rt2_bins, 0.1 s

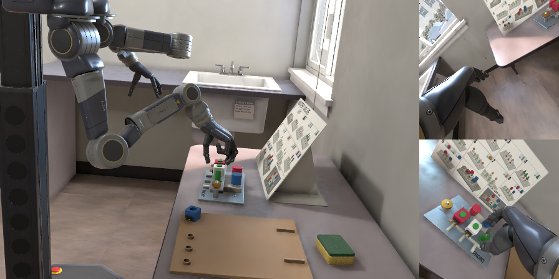R 502 -88 108, 0 0 -100, 100 1 0, 46, tips 15 16 125, 24 77 126, 7 77 126, -10 41 65, -22 40 59. L 244 438 205, 0 0 -100, -100 0 0, 96, tips 15 12 123, 21 -106 124, 4 -106 125, -13 -107 122, -28 -104 102. Base. Camera 305 -1387 556, 12 95 -28, 99 -10 8

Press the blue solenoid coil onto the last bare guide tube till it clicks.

0 123 116 130 128 128 143 132 128 128 128 128 128 128 128 128 128 128 128 128 128 128 128 128 128 128 128 128 128 0 128 128 128 128 128 128 128 128 128 128 128 128 128 128 128 128 128 128
